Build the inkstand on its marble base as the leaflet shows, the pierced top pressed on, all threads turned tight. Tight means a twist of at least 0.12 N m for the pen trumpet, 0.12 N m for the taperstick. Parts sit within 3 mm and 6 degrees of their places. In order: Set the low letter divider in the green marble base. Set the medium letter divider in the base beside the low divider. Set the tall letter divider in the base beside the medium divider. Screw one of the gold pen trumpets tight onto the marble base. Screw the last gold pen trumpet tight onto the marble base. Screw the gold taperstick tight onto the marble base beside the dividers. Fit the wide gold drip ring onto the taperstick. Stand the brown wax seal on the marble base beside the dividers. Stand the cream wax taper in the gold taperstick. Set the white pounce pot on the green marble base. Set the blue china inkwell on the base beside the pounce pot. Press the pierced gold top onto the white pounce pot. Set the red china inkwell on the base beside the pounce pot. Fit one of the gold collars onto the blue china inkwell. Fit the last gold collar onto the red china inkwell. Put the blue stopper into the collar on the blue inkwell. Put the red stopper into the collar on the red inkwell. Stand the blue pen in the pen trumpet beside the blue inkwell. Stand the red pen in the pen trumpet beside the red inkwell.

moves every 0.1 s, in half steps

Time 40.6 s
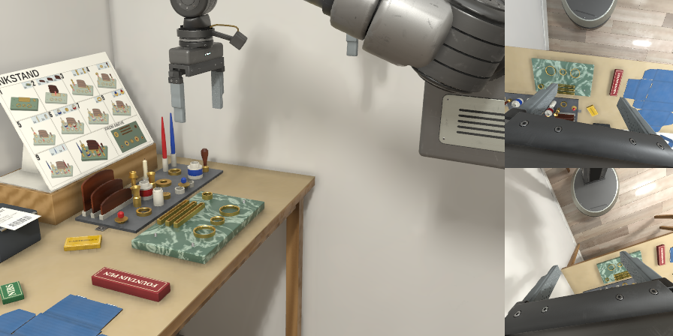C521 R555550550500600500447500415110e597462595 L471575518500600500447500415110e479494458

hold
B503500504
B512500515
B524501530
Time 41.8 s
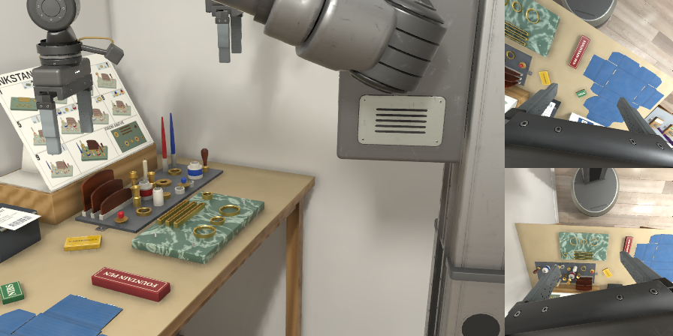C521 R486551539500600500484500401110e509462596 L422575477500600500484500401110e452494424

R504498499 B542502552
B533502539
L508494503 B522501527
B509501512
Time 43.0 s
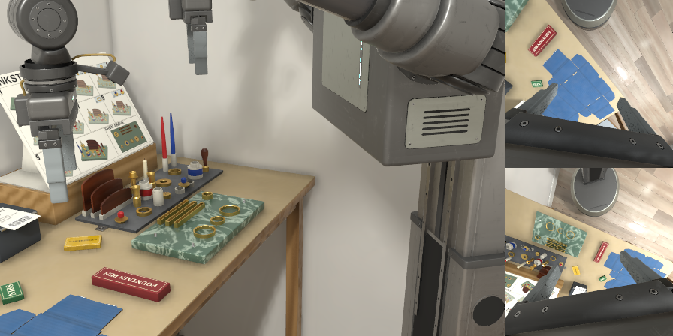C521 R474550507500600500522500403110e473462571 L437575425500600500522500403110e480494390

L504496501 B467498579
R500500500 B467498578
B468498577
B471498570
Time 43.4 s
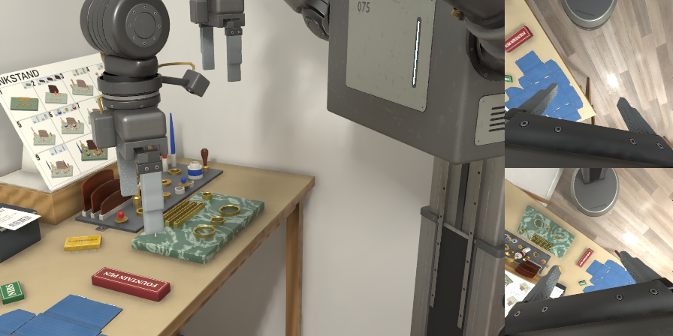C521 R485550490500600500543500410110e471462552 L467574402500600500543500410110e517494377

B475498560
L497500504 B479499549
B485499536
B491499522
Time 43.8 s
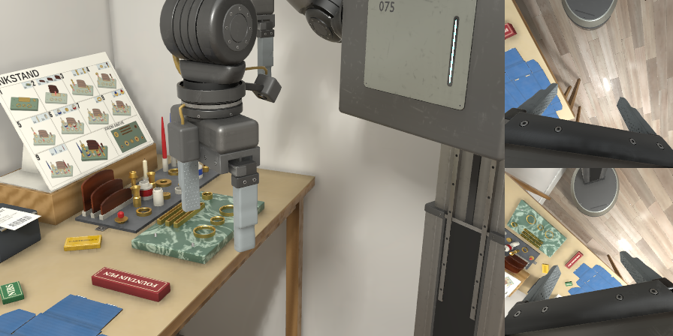C521 R494550482500600500554500416110e471462539 L487574393500600500554500416110e543494374

R493502503 L493502503
hold
hold
hold
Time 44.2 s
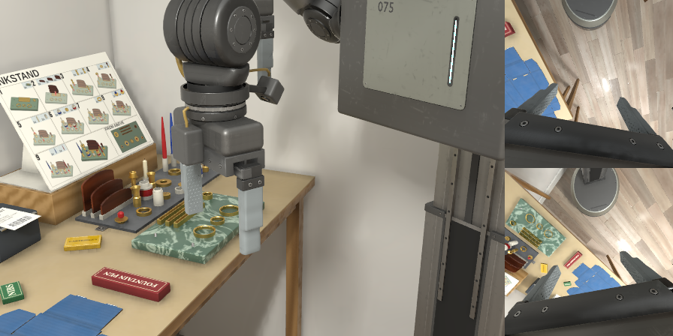C521 R493550481500600500555500417110e471462538 L488575392500600500555500417110e545494374

hold
hold
hold
hold
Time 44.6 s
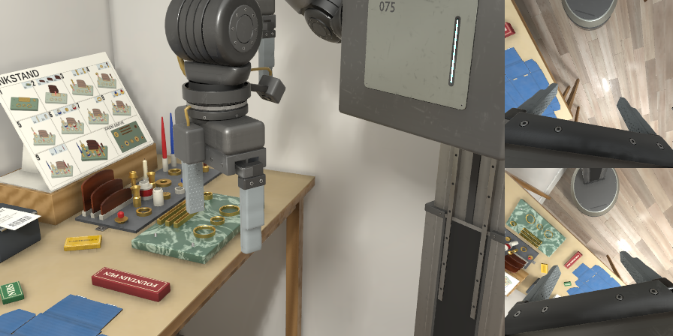C521 R494550481500600500555500417110e471462538 L488574392500600500555500417110e545494374

hold
R500496500 L500496500
R502484500e500484500 L502484500e500484500
R502466500e500466500 L502466500e500466500
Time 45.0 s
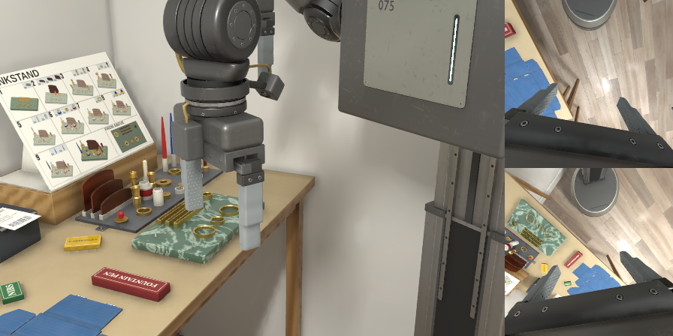C521 R494548481500600500555500417110e471461538 L488573392500600500555500417110e545493374

R500450500e500452500 L500450500e500452500
R500442500e503448505 L500442500e500446502
R500442500e503450505 L500442500e502448502
R500450500e502454502 L500450500e500452500
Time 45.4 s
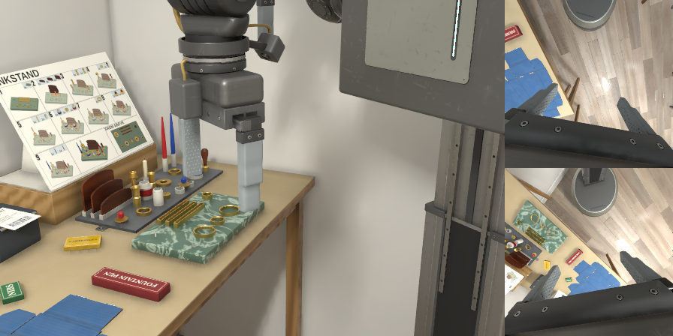C521 R494537481500600500555500417110e472451539 L488562392500600500555500417110e545483374

R500456500e500456500 L500456500e500456500
R500456500e500456500 L500458500e500456500
R500458500e500456500 L500458500e500456500
R502458500e498456500 L502458500e500456500
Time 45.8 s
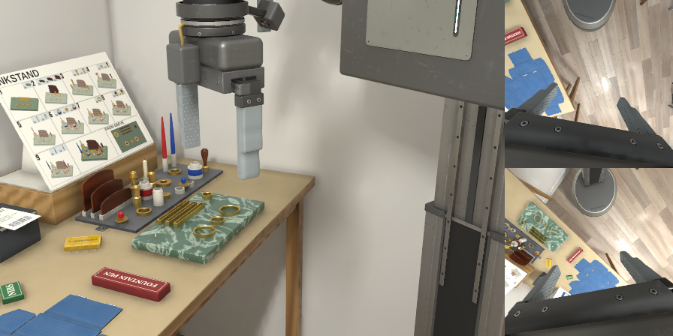C521 R494530481500600500555500417110e472442539 L488554392500600500555500417110e545474374

R502460500e498456498 L502458502e498458500
R502466500e495460495 L500466500e498462498
R500480500e495474495 L500480500e498478498
hold
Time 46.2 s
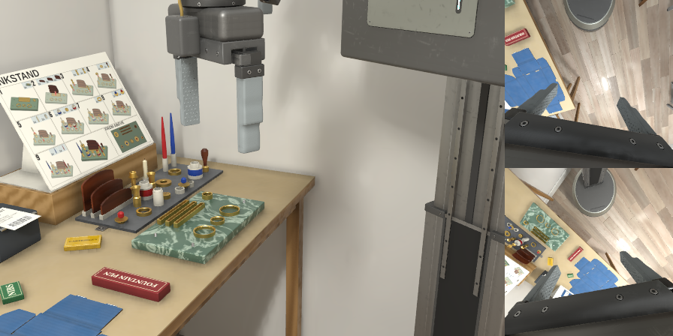C521 R494523481500600500555500417110e471435538 L488548392500600500555500417110e545467374

hold
hold
hold
hold
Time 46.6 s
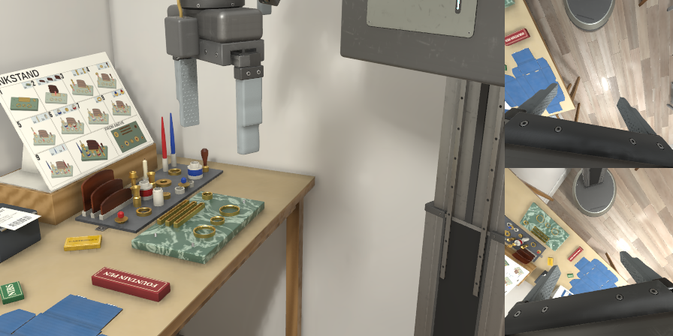C521 R494524481500600500555500417110e471435538 L488548392500600500555500417110e545467374

R492504511500500500460 L507500485e509490495
R482512523500504500460 L512500464500496500500e520480489
R464534544500512500460 L526500431500488500500e538470478
R451552559500520500460 L538500409500480500500e549480464
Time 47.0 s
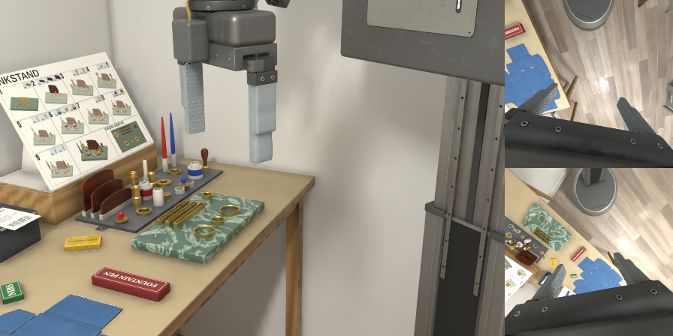C521 R489528487500600500551500414082e469437542 L491548383500600500559500419110e549464372

R449560562500530500460 L548498397500474500500e559492451
R451558559500536500460 L555498392500468500500e565504444
R458552554500540500460 L562500391500466500500e566506447
R461546550500542500467 L568500392500466500500e570508449
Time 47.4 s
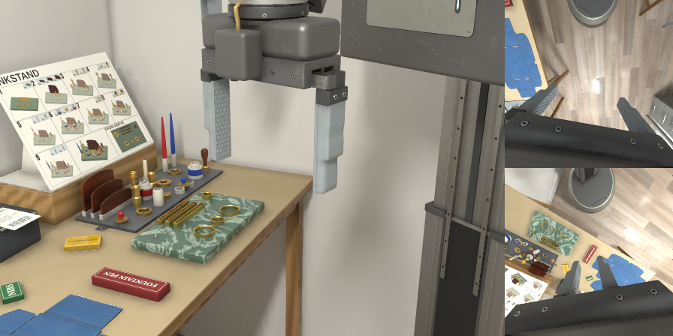C521 R479539498501600499529499404024e462447553 L502548362500600500575500434110e561464362

R464544546502542500500 L572500399500468500500e571506453
R461544548502542502500 L576498404500470500500e572506458
R462544546500542502500 L579498410498472500500e572506462
R461546548500542500500 L577500418498474500500e569508465
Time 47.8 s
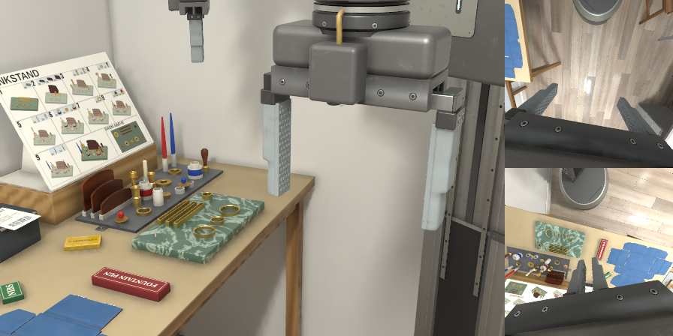C521 R472548507500600500500500400013e458456562 L517548344500600500587500450110e575465353

R461546548500542500500 L562500438500482500500e555506475
R461546548500540500500 L544500459
R461544548500540502500 L522500479
R459544548500540500500
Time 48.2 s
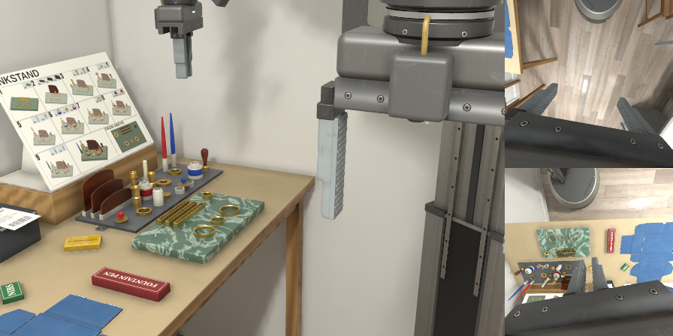C521 R464557516500600499473500404013e456465572 L525548336499600501589501455110e584466349

R461546548500542500500
R461546548500542500500
R462546546502542502500e505536543
R462546546502542502500e506536536
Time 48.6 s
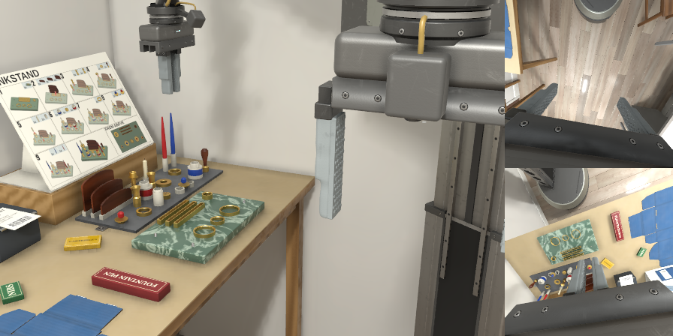C521 R456566525500600500447500415013e457474581 L525548337500600500589500455110e584466349

R462544546500540502500e510536538
R462544546500540500500
R461546548500542500500
R461546548500542500500
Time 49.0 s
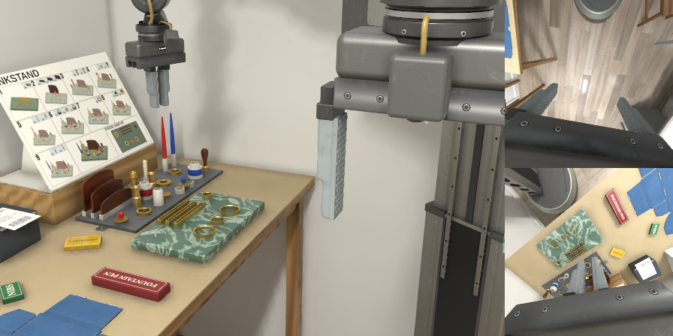C521 R450574533500600500428500431013e459481589 L525548336500600500589501455110e584466349

R462546546500540500500e512548537
R462544546500540502500e513548533
R464544546500542502500e513548529
R462544546500542502500e512538524
